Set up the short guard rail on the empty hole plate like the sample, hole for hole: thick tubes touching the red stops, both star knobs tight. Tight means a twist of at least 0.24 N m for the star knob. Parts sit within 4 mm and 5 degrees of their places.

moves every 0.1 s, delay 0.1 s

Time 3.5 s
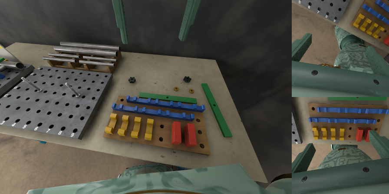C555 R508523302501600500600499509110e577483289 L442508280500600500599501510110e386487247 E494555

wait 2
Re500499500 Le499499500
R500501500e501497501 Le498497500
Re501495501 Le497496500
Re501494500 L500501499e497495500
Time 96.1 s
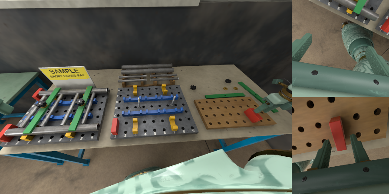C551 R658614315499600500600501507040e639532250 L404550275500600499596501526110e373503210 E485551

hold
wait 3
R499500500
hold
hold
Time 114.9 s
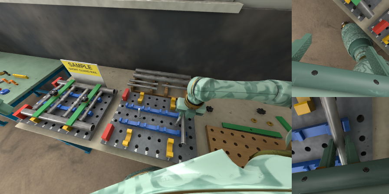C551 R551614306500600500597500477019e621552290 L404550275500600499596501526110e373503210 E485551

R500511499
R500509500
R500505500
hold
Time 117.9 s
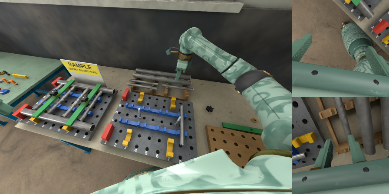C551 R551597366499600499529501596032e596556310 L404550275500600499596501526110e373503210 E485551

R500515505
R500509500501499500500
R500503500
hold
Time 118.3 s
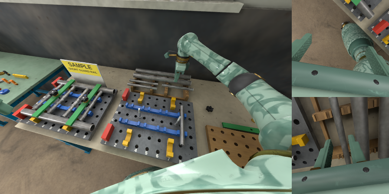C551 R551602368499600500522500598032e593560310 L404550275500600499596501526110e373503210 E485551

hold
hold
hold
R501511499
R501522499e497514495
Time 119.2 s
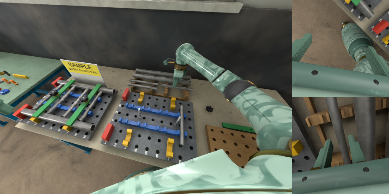C551 R551614368500600500523500597032e592566309 L404550275500600499596501526110e373503210 E485551

R500517500
R500514499
R500508499
R501502500500500499500
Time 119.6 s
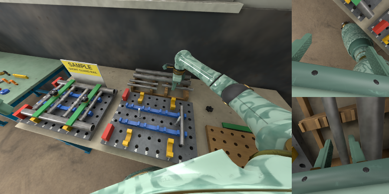C551 R551621368500600500523500597032e590569307 L404550275500600499596501526110e373503210 E485551

hold
R500499500500500500468
hold
hold
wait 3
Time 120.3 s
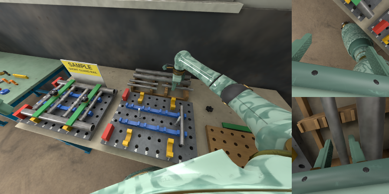C551 R551621368500600500523500597032e590570307 L404550275500600499596501526110e373503210 E485551

hold
hold
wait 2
R500490499
R499480498500501500500
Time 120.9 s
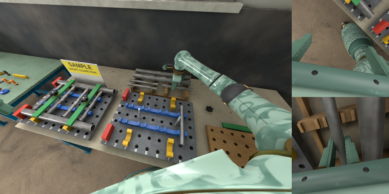C551 R551621368500600500523500597019e590570307 L404550275500600499596501526110e373503210 E485551

R496471495500504500500
R489467489500510500500
R478471477500520500500
R467479466499529500500
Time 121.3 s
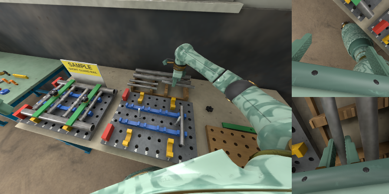C551 R550612367500600500528500596019e593565308 L404550275500600499596501526110e373503210 E485551

R463485461499534500500
R462487460499535501500
R462488459499535501500
R462489459498534501500
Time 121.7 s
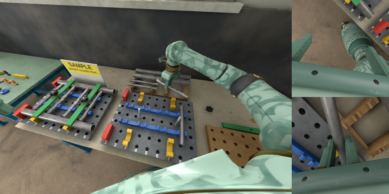C551 R534603350500600501572499570019e594559310 L404550275500600499596501526110e373503210 E485551

R461489459498535501500e483487511
R461488459499535500500e479486512
R462489459499534500500
R462492460499534501500
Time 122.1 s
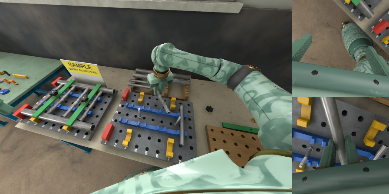C551 R518599333500600501597499525019e587553315 L404550275500600499596501526110e373503210 E485551

R467504465499530501500
R475518473499523501500
R486528485499513501500e487520498
R495533495
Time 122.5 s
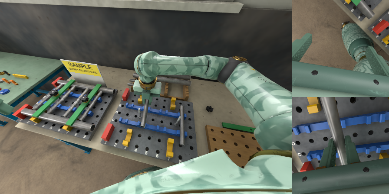C551 R504601319500600500598500481019e576550319 L404550275500600499596501526110e373503210 E485551

R499528499
R500518499
R500509499
hold
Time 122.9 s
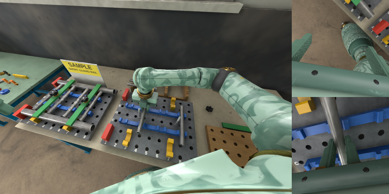C551 R503613317500600500597500477019e575559317 L404550275500600499596501526110e373503210 E485551

hold
hold
R500505500500500499500
R500511500
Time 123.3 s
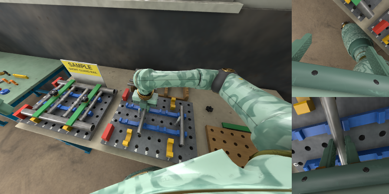C551 R503614317500600500597500477019e575559316 L404550275500600499596501526110e373503210 E485551

R500512500
R500510499500500500500
R500506499
hold
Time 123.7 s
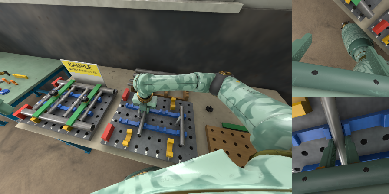C551 R503619317501600500597499477019e574562315 L404550275500600499596501526110e373503210 E485551

hold
R501500500500500500513
hold
hold
hold
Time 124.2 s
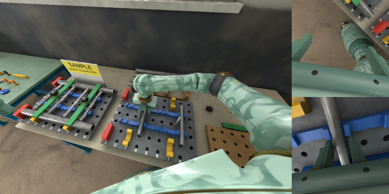C551 R503619317501600500597499477032e575562315 L404550275500600499596501526110e373503210 E485551

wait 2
R500487499
R500473499
R500460500e499474508
R500453501499498500500e498470508
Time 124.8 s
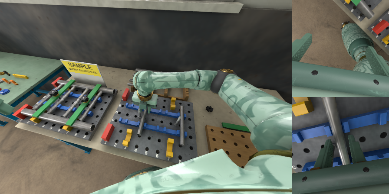C551 R503614317501600500597499477032e575558317 L404550275500600499596501526110e373503210 E485551

R499457511499489499500e495473507
R497468522500479498500e491482505
R496483531500473497500e487493503
R496494535500469496500e486504501
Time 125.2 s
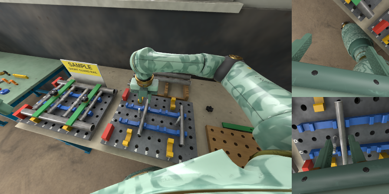C551 R502596322502600500600498493032e573548320 L404550275500600499596501526110e373503210 E485551

R497499536501467497500e485510500
R497501536502467497500e485511499
R496501536502467497500e483512498
R496501536503467497500e482513498
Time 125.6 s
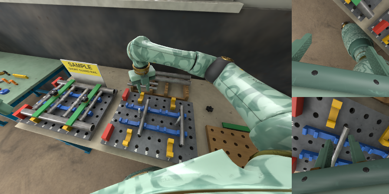C551 R500595338506600502591493541032e566550320 L404550275500600499596501526110e373503210 E485551

R496501537503467498500e482514497
R496502537503467498500
R496504535504469498500
R496505533504471499500
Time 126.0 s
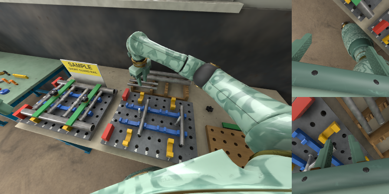C551 R498595354507599508560490579032e558556319 L404550275500600499596501526110e373503210 E485551

R496509528504475500500
R497514522504480500500
R499516513503489500500
R500514504502497500500
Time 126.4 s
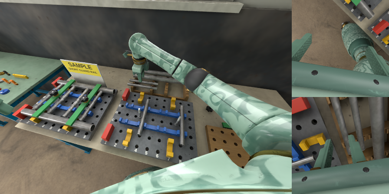C551 R497599366504599514526486596032e551560317 L404550275500600499596501526110e373503210 E485551

R500509500501499500500
hold
hold
hold
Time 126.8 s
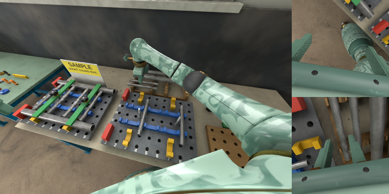C551 R497603368503599515522485596032e551562316 L404550275500600499596501526110e373503210 E485551

R501511501
R501521503
R501525503500501500500
R501524503501501500500
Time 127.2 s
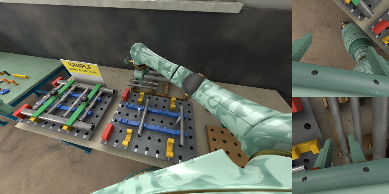C551 R497609369504599515523485596032e550564315 L404550275500600499596501526110e373503210 E485551

R501522503
R501519503
R501516503
R501514502
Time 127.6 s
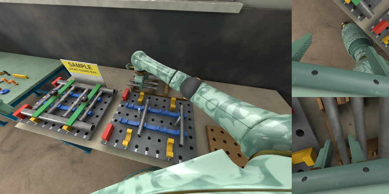C551 R497618370504599515523484596032e549567314 L404550275500600499596501526110e373503210 E485551

hold
R500501500
hold
R500500499500500500468
hold
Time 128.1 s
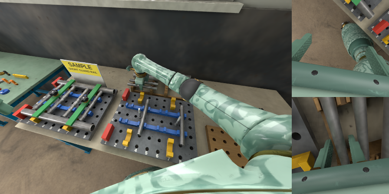C551 R497621371504599515523484596032e548568313 L404550275500600499596501526110e373503210 E485551

hold
R501499500
hold
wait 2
R500489500
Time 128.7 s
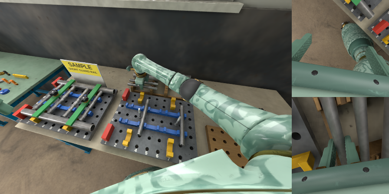C551 R497621370504599515523484596019e549568313 L404550275500600499596501526110e373503210 E485551

R500479498500501500500
R503472492500505500500
R508470483499511500500
R515478469497521501500
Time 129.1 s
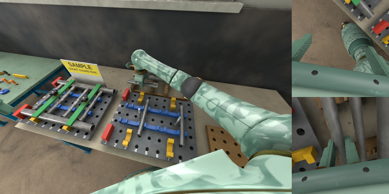C551 R498614369504599516526484595019e551567314 L404550275500600499596501526110e373503210 E485551

R520489456496530502500
R522496450496534502500
R522498449496535502500
R522499448495535502500
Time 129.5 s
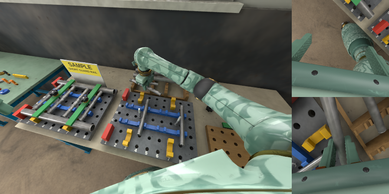C551 R505608352506599511562487577019e565568314 L404550275500600499596500526110e373503210 E485551

R522499447495535503500
R522499448496535503500
R522500449497534503500e533492493
R521500450497534503500e531494491
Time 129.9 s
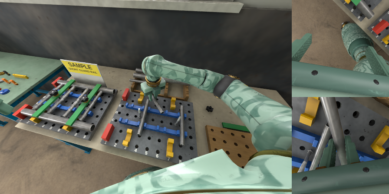C551 R515607330505600504593494536019e582563313 L404550275500600499596500526110e373503210 E485551

R520501452498533503500e529494491
R517505459499528503500
R513509468499521502500
R508513480499513501500
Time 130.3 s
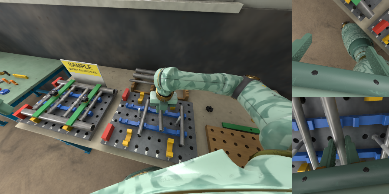C551 R523608310501600501599499490019e594562309 L404550275500600499596500526110e373503210 E485551

R504513491499506501500
R501508497499502500500
R500502499500501500500
R500500499
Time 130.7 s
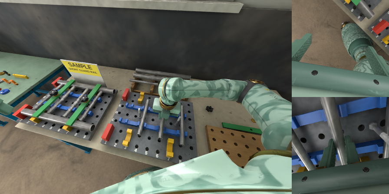C551 R525613305500600500597500477019e597564307 L404550275500600499596501526110e373503210 E485551

hold
hold
R501505500
R501510501499500500500
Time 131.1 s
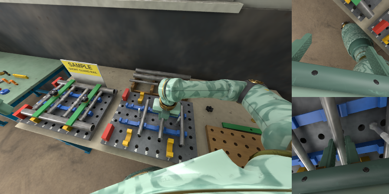C551 R525614305500600500597500477019e597564307 L404550275500600499596501526110e373503210 E485551

R501512500
R501510500
R501506499
hold
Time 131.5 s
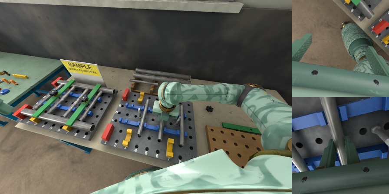C551 R525619305500600499597500477019e598567305 L404550275500600499596501526110e373503210 E485551

R500500499
hold
R500500500499500500513
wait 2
R500500499500500500500
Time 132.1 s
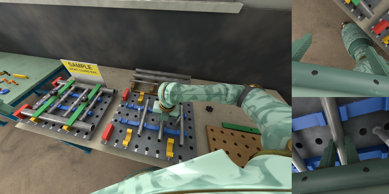C551 R526619305500600499597500477019e598567305 L404550275500600499596501526110e373503210 E485551

hold
hold
R500500500
hold
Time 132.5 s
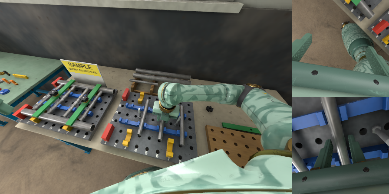C551 R525619305500600500597500477032e597567305 L404550275500600499596501526110e373503210 E485551

hold
hold
R500487499
R499473502500498499500e497486509
R495468515500490497500
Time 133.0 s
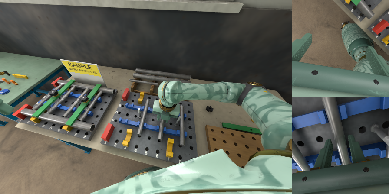C551 R525615305500600499597500477032e597566305 L404550275500600499596501526110e373503210 E485551

R489470529499480495500
R484478540500473494500
R481487547501468493500
R481491550502467492500e463500512
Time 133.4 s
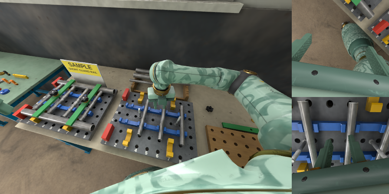C551 R520604319508600500599492509032e589558312 L404550275499600499596501526110e373503210 E485551

R481492551503467493500e463504508
R481493551504466493500e464505506
R480493551506467494500e466503505
R479492553507467495500
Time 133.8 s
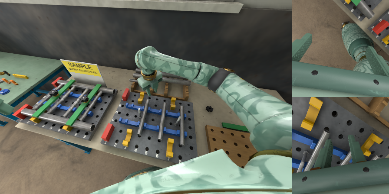C551 R512601341516598510581481556032e573559317 L404550275499600499596501526110e373503210 E485551

R479492553507467495500
R480494550508467496500
R481497547508469497500
R485503540508475498500
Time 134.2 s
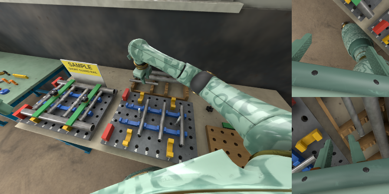C551 R502598364514596525543471585032e558562317 L404550275499600499596501526110e373503210 E485551

R488509531507480498500e486506495
R493513517505488499500e493508496
R497514506
R500510501
